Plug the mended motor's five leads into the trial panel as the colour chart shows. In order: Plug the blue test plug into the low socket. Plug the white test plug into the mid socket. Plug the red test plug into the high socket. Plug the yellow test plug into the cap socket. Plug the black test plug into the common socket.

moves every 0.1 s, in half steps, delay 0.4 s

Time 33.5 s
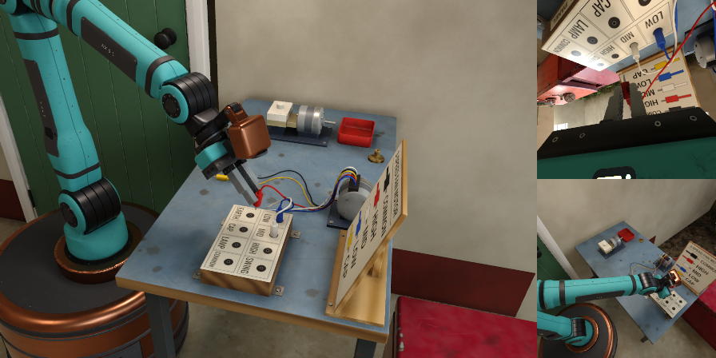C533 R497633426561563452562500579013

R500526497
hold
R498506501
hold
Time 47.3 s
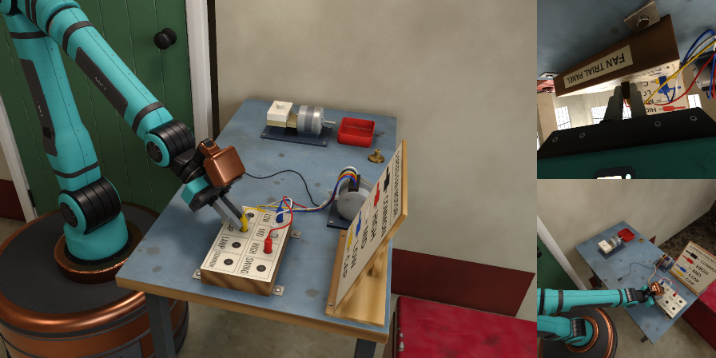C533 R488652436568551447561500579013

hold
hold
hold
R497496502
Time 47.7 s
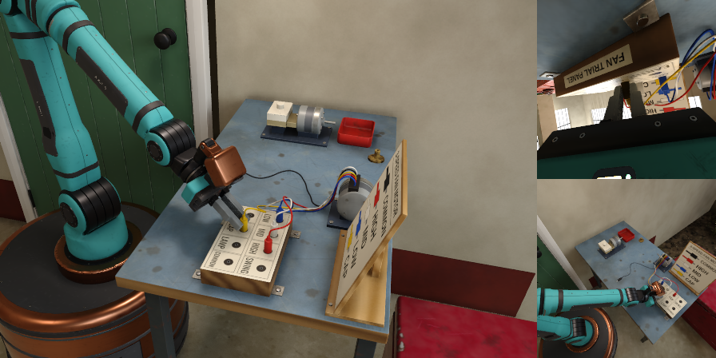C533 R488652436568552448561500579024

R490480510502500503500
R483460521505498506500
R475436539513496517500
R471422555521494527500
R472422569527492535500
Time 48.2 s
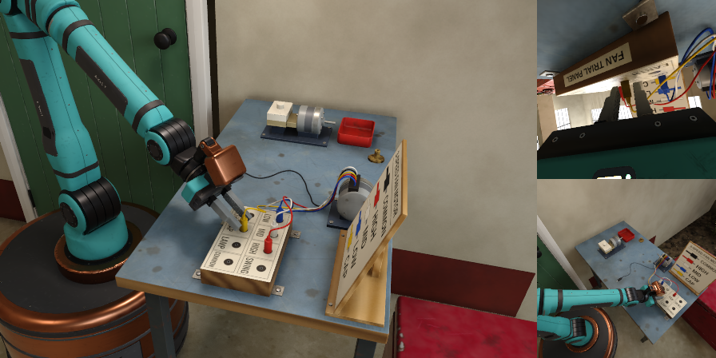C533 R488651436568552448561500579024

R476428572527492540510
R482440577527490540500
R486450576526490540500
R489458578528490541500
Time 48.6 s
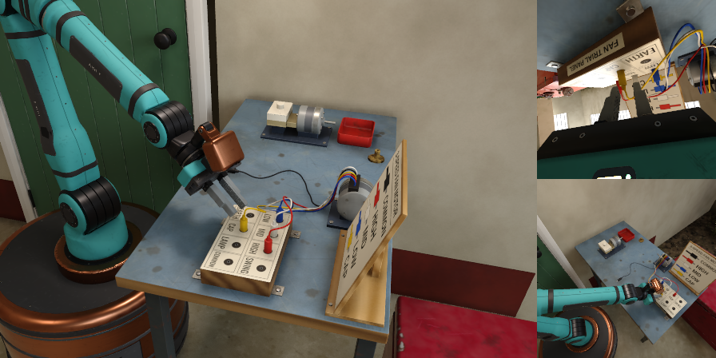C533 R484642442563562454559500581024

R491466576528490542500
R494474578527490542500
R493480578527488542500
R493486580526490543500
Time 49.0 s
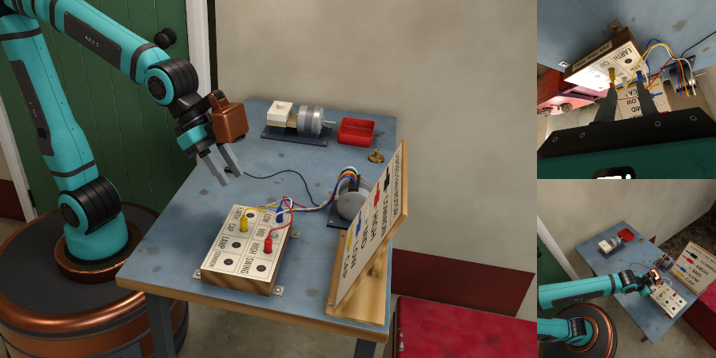C533 R481632456548582468555501584034

R493490579526490543500
R493496580525490543500
R494502579524488544500
R493510579524488544500
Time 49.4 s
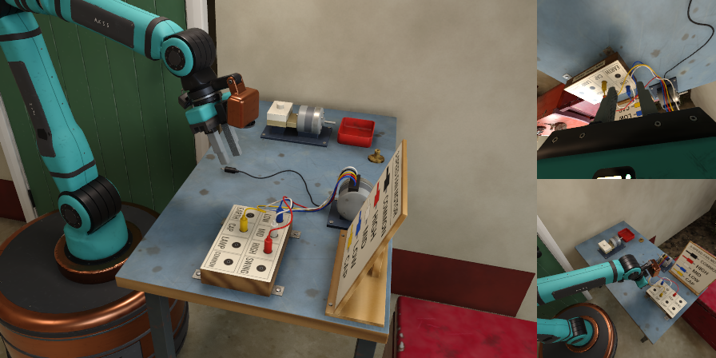C533 R480628467531593482550500586034

R493516578523488544500
R493524580520488546500
R493532579522488545500
R494540578521488545500
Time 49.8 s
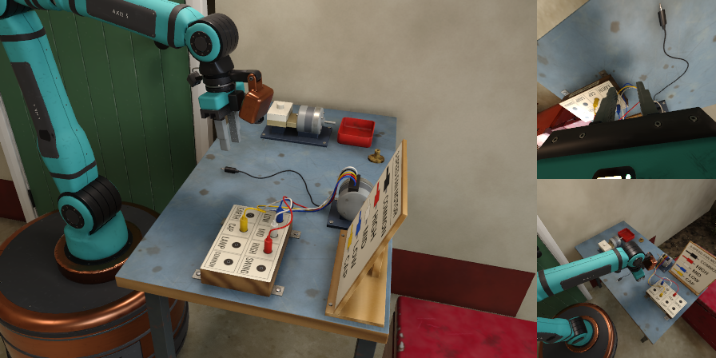C533 R479628481506600497545500590034

R493550575520488546500
R493564572518486544500
R492576568518486545500
R493586556515488539500
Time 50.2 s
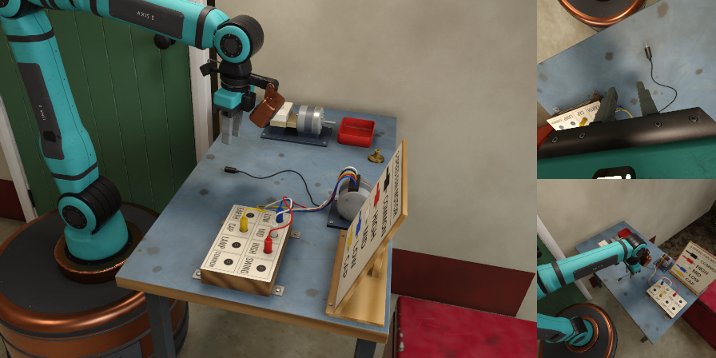C533 R478632491484599506539500592034

R494588542511490532500
R494576527
R496558514
R498534507
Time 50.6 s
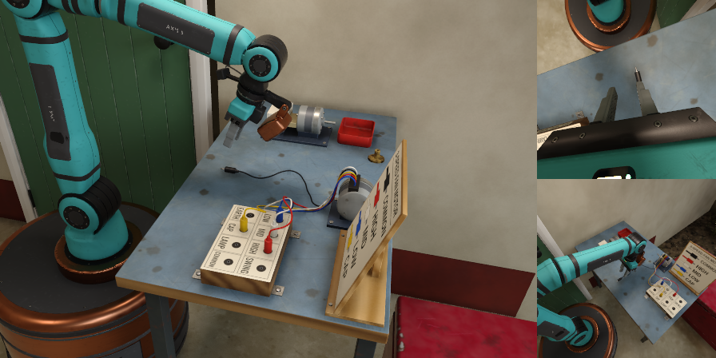C533 R477642503460591513532500595034

R497516503
R498504501500500500500
hold
hold
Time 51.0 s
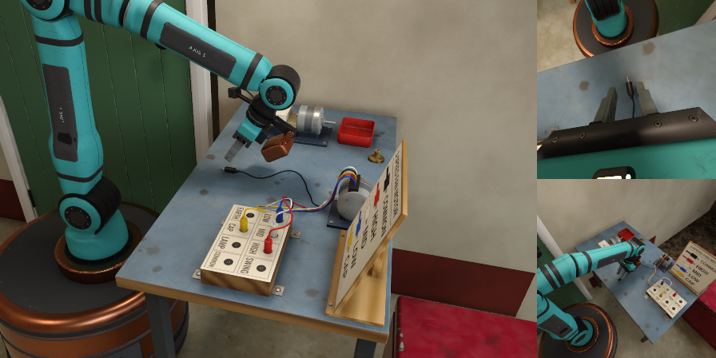C533 R477654507450585515529500596034

R498510501
R496520501
R494532502500498500500
R494536502
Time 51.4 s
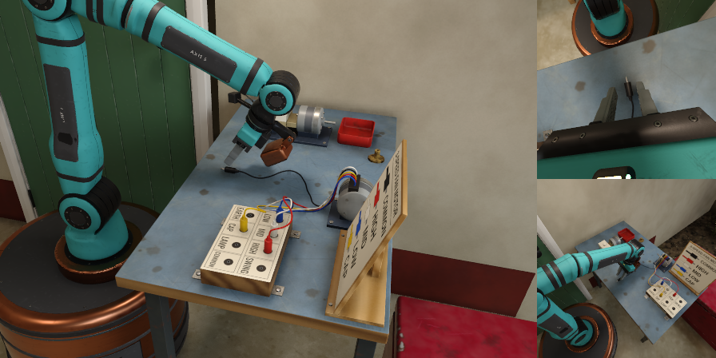C533 R477655507449585515529500596034

R494532502
R496526501
R498518501
R498510501
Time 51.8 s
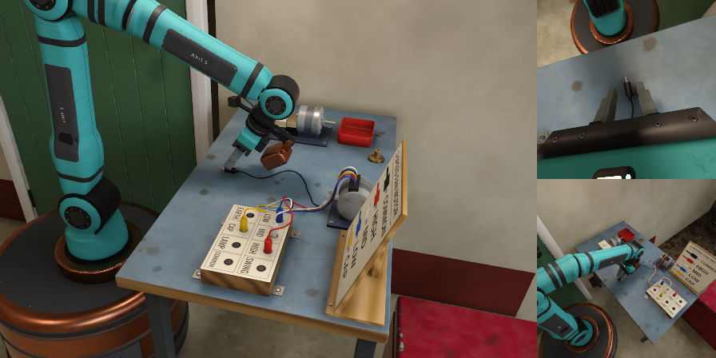C533 R476659507449585515528500596034

hold
R498500501
R498500501500500500466
hold
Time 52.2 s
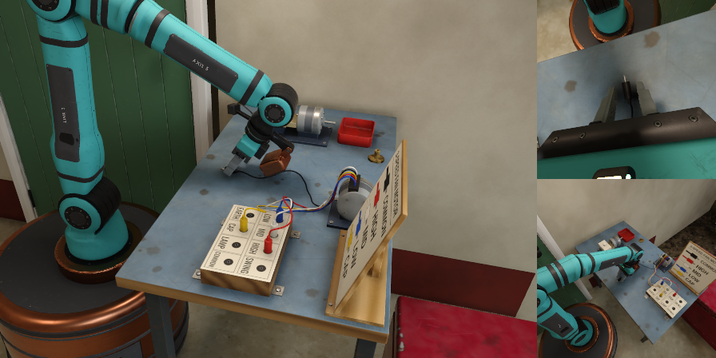C533 R476663507449585515528500596034

hold
hold
hold
hold
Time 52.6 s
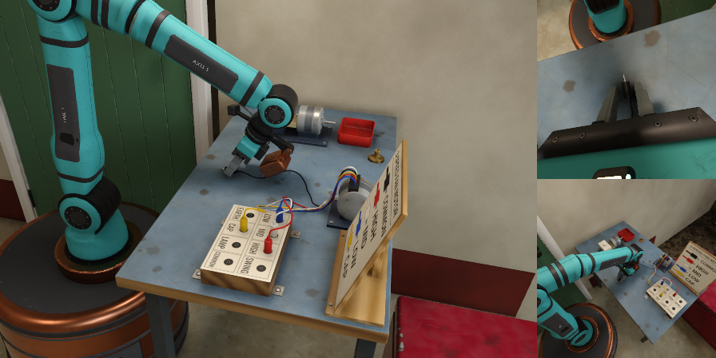C533 R476664508449585515528500596013

R499476496498500494500
R499454490497502488500
R500424471493506477500
R501410452490512467500
R503408432486516460500
R502414422484516457500
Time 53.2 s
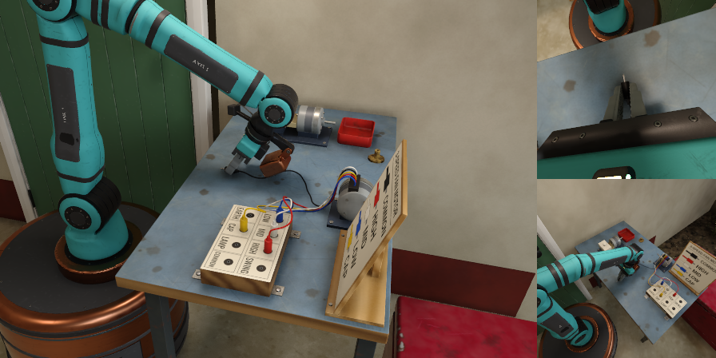C533 R476660507452587514528500596013

R502426415482516455500
R504434409481516456500
R504442403480518456500
R505448400477518457500
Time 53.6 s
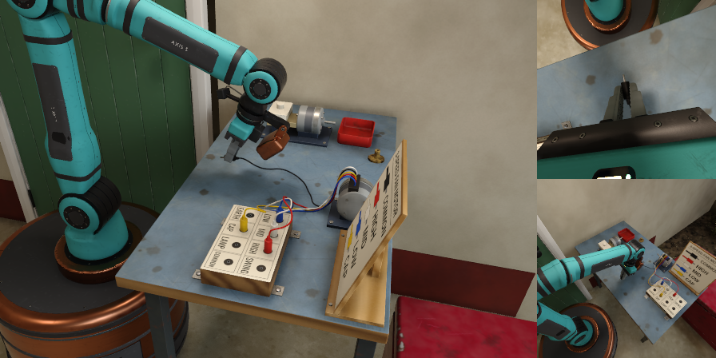C533 R476647498469594512535500594013

R503456397476518458500
R504460395474516457500
R505466393475516457500
R505468392474514457500
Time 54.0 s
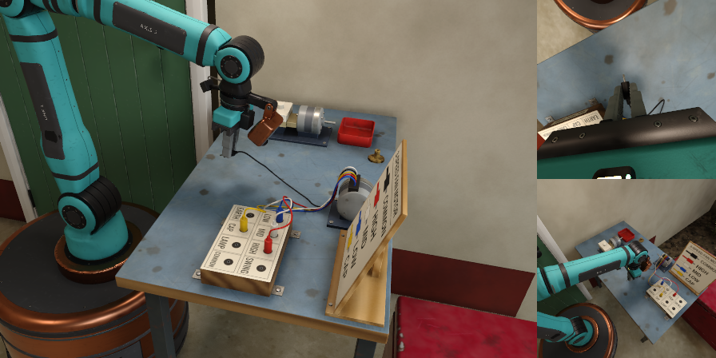C533 R477638483494600504544499590013

R504474391473516458500
R503478390471514459500
R506484390470516460500
R505488389469516461500
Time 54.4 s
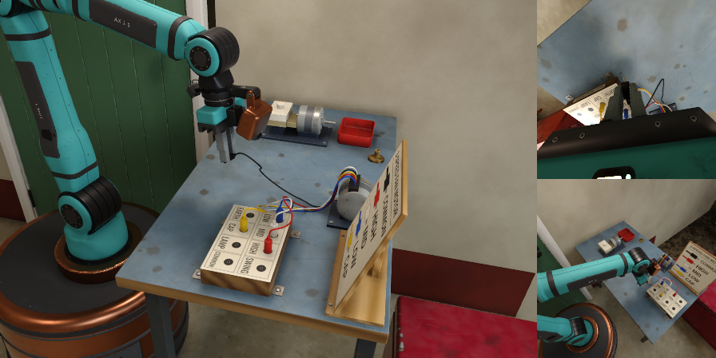C533 R478632466517598491552499585013

R506494389470516460500
R504500390469516461500
R505508391469514463500
R505518391469516464500
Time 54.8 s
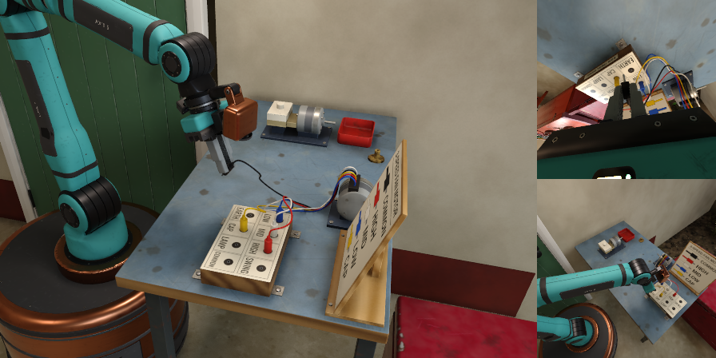C533 R479629448536590474559500581013

R506530391467514463500
R505542395466514463500
R502556409469512469500
R501566428475510476500
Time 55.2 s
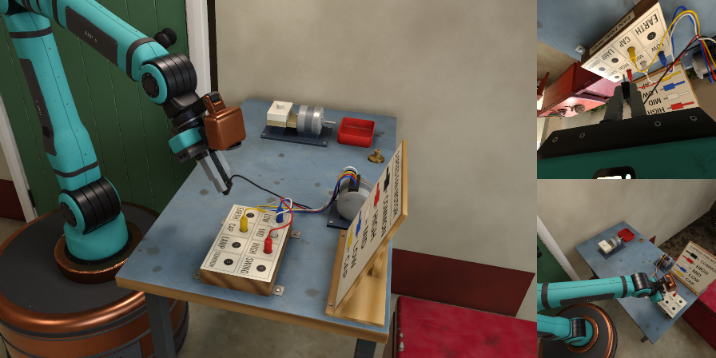C533 R480630431550575457565500576013

R499564450483508486500
R499558470
R497542486
R497528494
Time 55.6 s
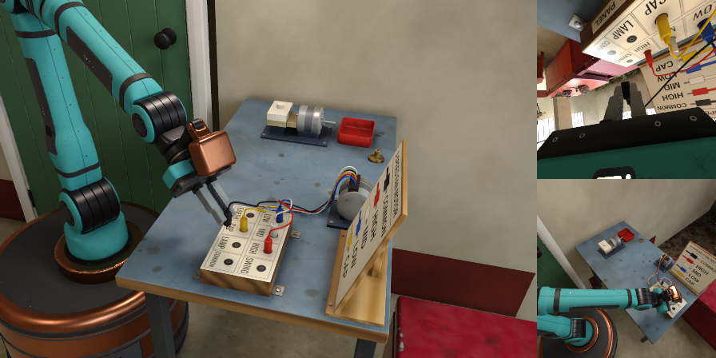C533 R481637415559556442570500571013

hold
hold
hold
hold
